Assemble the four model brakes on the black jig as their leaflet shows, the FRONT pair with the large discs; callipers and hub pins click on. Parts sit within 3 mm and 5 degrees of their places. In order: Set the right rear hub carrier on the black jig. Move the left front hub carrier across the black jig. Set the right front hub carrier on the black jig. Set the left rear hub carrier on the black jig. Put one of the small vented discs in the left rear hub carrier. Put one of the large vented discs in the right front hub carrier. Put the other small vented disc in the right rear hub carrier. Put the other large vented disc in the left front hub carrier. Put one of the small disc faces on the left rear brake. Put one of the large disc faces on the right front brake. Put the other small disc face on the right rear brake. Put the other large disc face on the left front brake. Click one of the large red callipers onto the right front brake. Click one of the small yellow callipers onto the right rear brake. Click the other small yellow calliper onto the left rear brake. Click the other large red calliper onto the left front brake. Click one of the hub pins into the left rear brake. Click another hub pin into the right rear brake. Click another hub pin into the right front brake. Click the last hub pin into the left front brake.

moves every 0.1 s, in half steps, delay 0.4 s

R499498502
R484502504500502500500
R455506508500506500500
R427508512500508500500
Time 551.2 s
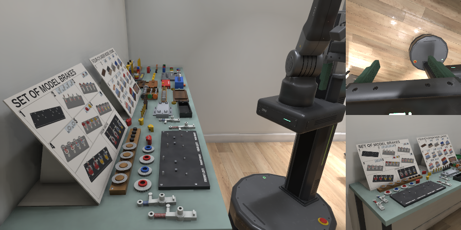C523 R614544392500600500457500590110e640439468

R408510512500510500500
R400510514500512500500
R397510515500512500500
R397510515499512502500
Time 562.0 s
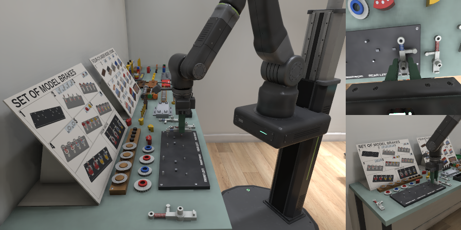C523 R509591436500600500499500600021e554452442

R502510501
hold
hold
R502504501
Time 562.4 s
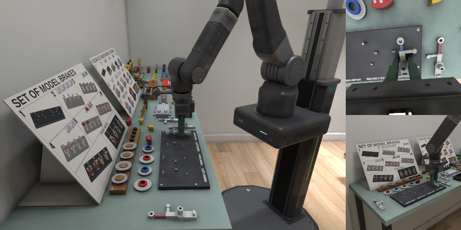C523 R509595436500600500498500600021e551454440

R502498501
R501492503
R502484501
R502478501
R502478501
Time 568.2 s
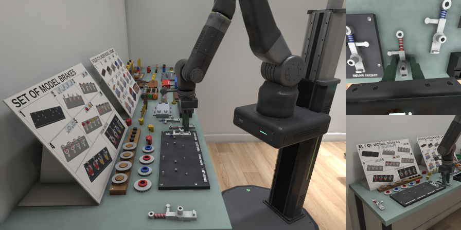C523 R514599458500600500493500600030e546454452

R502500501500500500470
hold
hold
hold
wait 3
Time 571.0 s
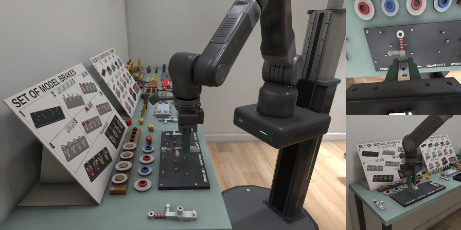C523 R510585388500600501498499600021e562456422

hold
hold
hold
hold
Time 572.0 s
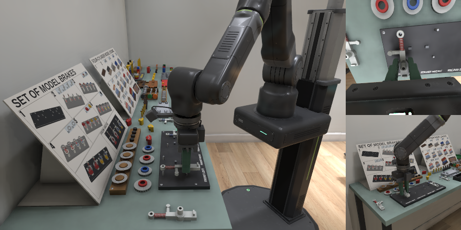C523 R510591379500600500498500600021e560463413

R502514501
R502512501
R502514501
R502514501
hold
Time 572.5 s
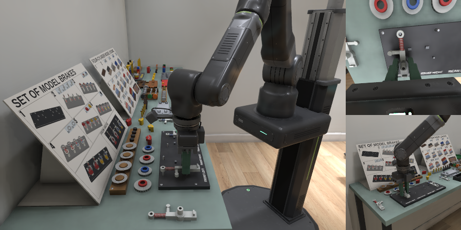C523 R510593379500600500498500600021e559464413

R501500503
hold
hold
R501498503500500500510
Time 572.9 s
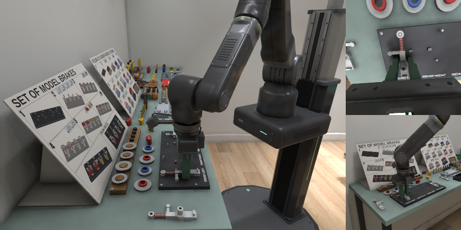C523 R510596378500600500498500600021e558466411

R501498503500500500509
hold
hold
hold
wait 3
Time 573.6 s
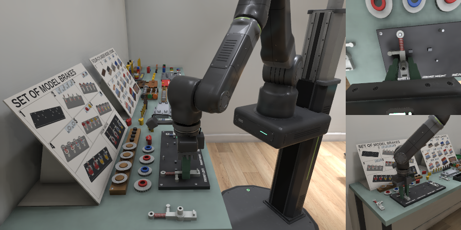C523 R510596379501600500498500600022e558466411

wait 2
R502476501
R500452500
R498432492
R493426477
R488442451500502500500
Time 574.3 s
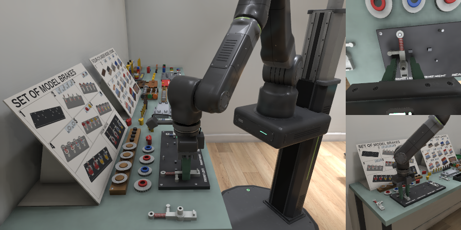C523 R510596379501600501498499600030e558466411

R483466424
R479486410500502500500
R478496409
R479508415499502502500
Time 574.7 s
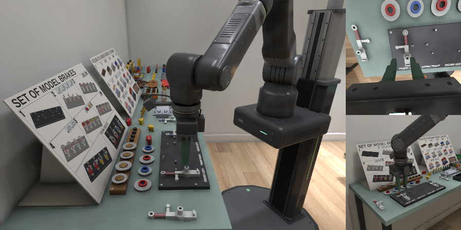C523 R508581374500600500499500600030e562460416

R480520425
R488534451
R495540478
R499526497497502501500
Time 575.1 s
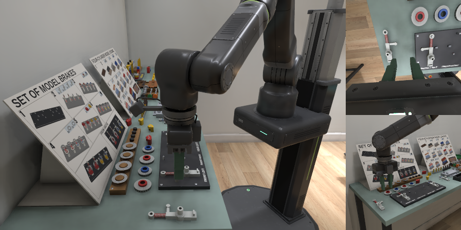C523 R504579354500600501500499600030e561467407

hold
R501498503500500500500
hold
hold
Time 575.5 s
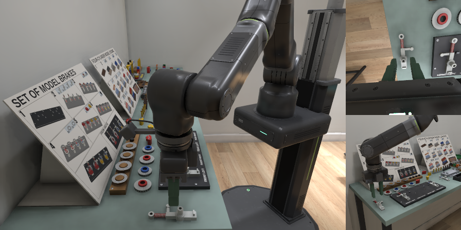C523 R501587345500600500501500600030e558477399

R510516503
R518534501
R516540500
R510538503
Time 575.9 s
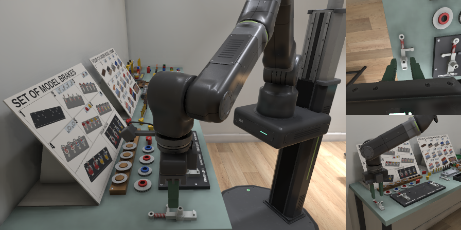C523 R501587345500600500501500600030e558478398

R505532503
R502526504
R501514503
hold
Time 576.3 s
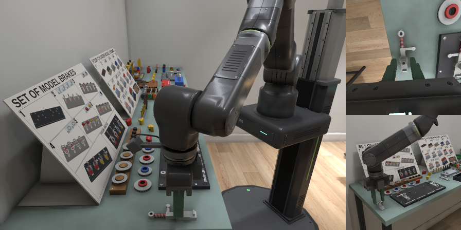C523 R504594345500600500501500600030e558480397

hold
R501498503500500500470
hold
hold
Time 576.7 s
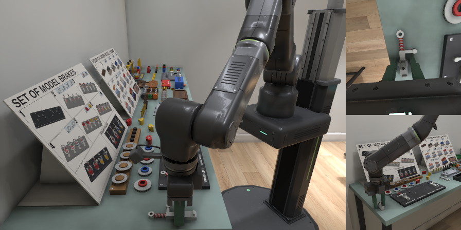C523 R504599345500600500501500600030e557483395

hold
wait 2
R502494501
R502472501
R501446503
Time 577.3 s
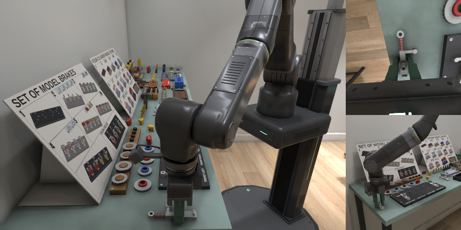C523 R504599345500600500501500600021e557483395

R501424510
R503414523
R507428551
R508454580
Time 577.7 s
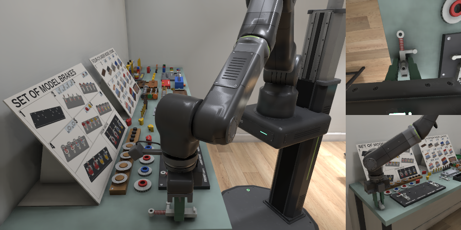C523 R504595345500600500501500600021e558481395

R508478598500498500500
R510492607
R512498608500498500500
R513500606
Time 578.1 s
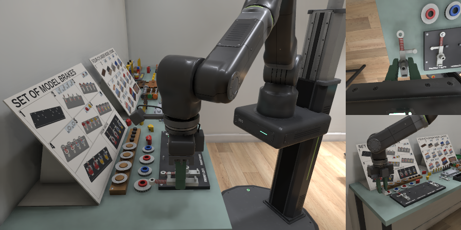C523 R505580353500600500501500600021e561470403

R513502606503498499500
R512508601
R508530580500498500500
R506550555
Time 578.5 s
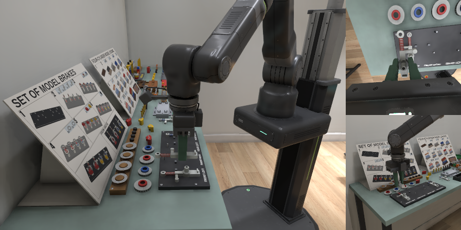C523 R507578376500600499500501600021e563459416

R504556528
R502544508
R502524504
hold
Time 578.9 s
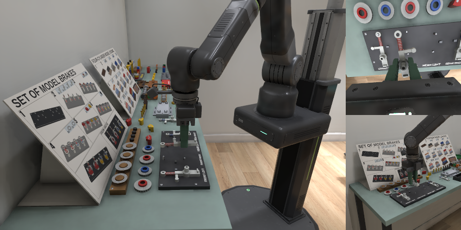C523 R509583395500600500498500600021e563454425

hold
hold
R500500500
hold
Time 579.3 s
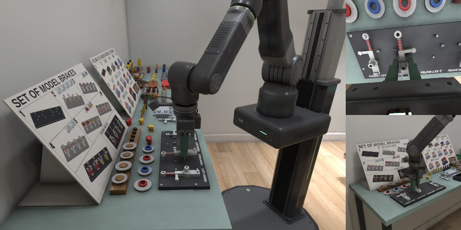C523 R509591398500600500498500600021e558458423

R502498501500502500500
R501498503499508502500
R501498503499510502500
R501498503499510502500
hold
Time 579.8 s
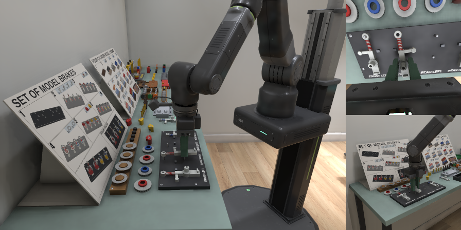C523 R509591397500600500498500600021e558458422

hold
R502506501502502501500
R502514501
R502516501
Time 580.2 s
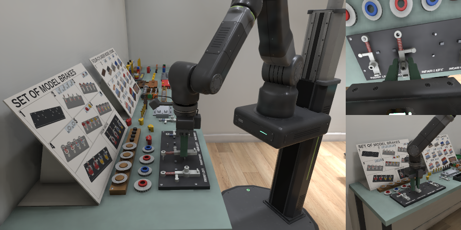C523 R509591398499600500505500600021e558458423

R501514503
R501512503
R501512503
hold
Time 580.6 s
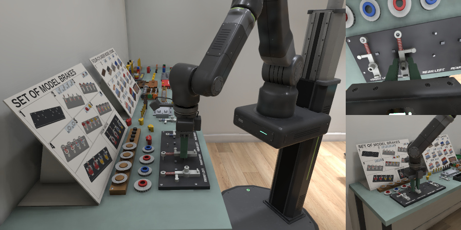C523 R509593398498600500506500600021e558459422

hold
R501500503500500500510
R501500503500500500509
hold
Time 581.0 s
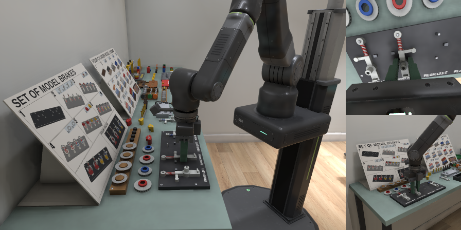C523 R509596398498600500506500600021e556460420

hold
hold
hold
hold
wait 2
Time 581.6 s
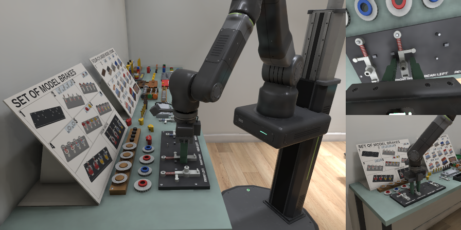C523 R509596398499600500506500600030e556461420

R502472501
R502444504
R500426519499500502500
R500424539
R498444569500500504500
R494474595501500505500
R494492606501500505500
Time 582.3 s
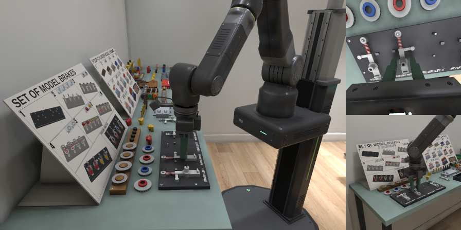C523 R509590398498600500506500600030e559457423

R493496608500500507500
R493498608500500507500
R495500609501502505500
R495500609503502507500
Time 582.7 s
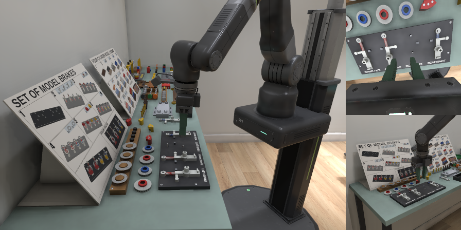C523 R508579412496600500506500600030e565449435

R495498609502500508500
R493498608502500508500
R493500608503500507500
R491508604501500505500
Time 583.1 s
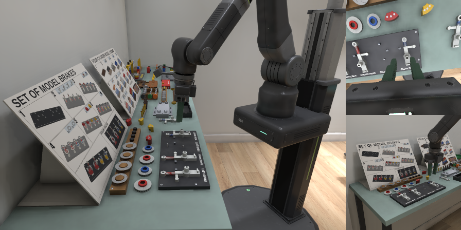C523 R506578436491600500507501600030e565445447

R490516594501502505500
R491534565
R492544533501500503500
R494530510
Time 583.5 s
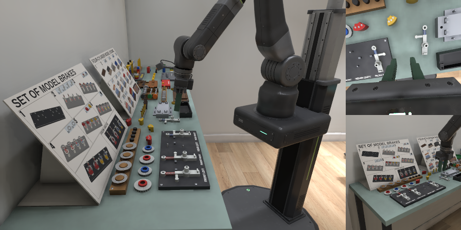C523 R505578460486599501507500600030e564443458

R499510502
R503500499502500501500
hold
hold
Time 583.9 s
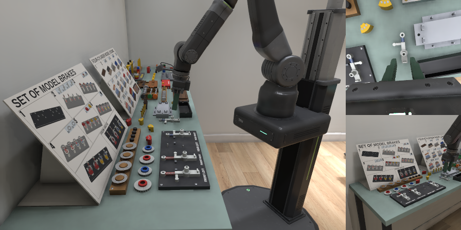C523 R502585475483599501507501600030e556447464

R500498500
hold
R501498498
R502498497
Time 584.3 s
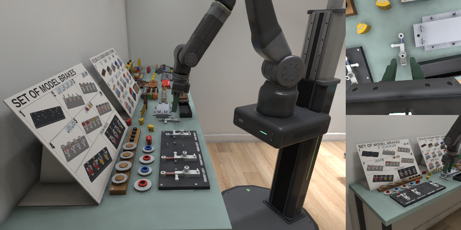C523 R502587475483598501507500600030e555447464

hold
hold
hold
R497518501
R493536500
